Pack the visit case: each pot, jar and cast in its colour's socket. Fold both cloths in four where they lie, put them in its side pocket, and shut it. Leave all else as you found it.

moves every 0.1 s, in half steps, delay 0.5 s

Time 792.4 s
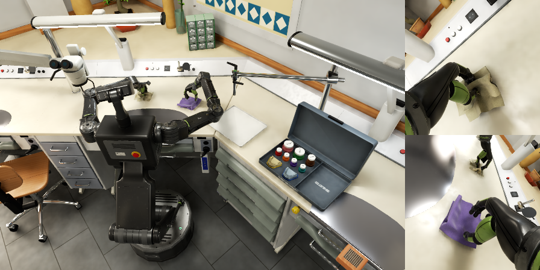C545 R463794632500600500412500547048t515515624i524578625m507578625r490540566l479539560e502763552 L374806663501600503491503400011t516463622i523437624m506437624r491460560l479460555e312749588

Lt500504501i501498501m500498501r500500502
Li500497501r500501505l500501505
Lt500498500i499500500m500501500l501501503
Lt501493498i500502499m500504499r500499500l501500499
Lt501492498i500503499r500500497
Lt501490497i500504499m500505498r500500497
Lt501487496i499506499m500506498r500500497l500500498
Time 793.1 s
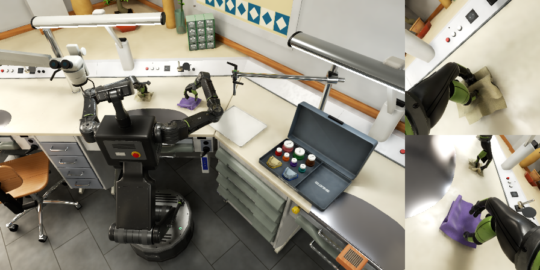C545 R463794632500600500412500547048t515515624i524578625m507578625r490540566l479539560e502763552 L374805663501600502491502400016t515467623i523437625m506436625r490460563l478460557e312749588

Lm500506498l500500498
Lt502489496i499507498m500506498r500500497l500499498
Lt502491497i499507498m500506498r500499497l500499498
Li499508498l500499498
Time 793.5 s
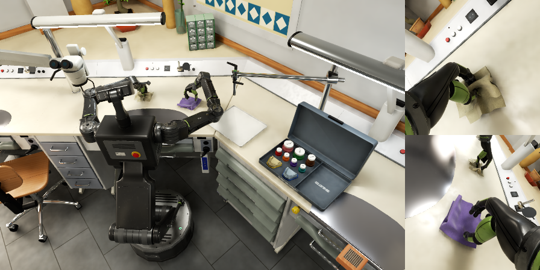C545 R463795632500600500412500547048t515515624i524578625m507578625r490540566l479539560e502763552 L374806663501600502491502400009t515462622i523438624m506439624r490460562l479460556e312749588

Lm499507498r500499498l500499498
Lt503490496m499507497r500499498l500499498
Li499508497
Lm500507497r500499499
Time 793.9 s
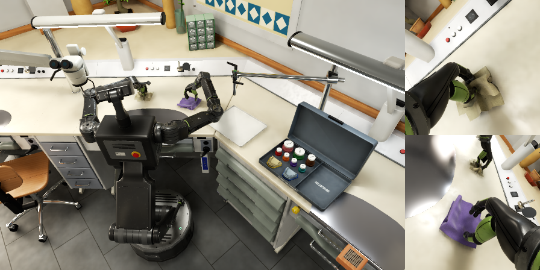C545 R463794632500600500411500547048t515515624i524578625m507578625r490540566l479539560e502763552 L374806663501600503491503400003t514457621i523439624m506440624r490459559l478459553e312749588

Lr500499499
Li499508498
hold
hold
Lt502489496m499508497
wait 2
R497512500 L498498496i499508497
R496526499 L498492496t503488496
R496534499e500512494 L499488499
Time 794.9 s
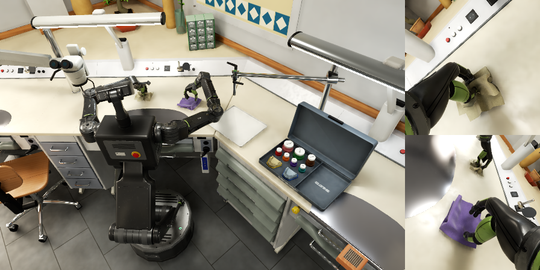C545 R463794632500600500412500547048t515515624i524578625m507578625r490540566l479539560e502763552 L374805663501600503491503400002t514458621i523440625m506441625r490457556l478458551e312749588

R499530499e500508497 L499484499
R500522497 L498480496i499508497m500508496
R498512496 L498482496t503487495
R497508497 L499482499i498508498
R499508499 L499484499m500508497
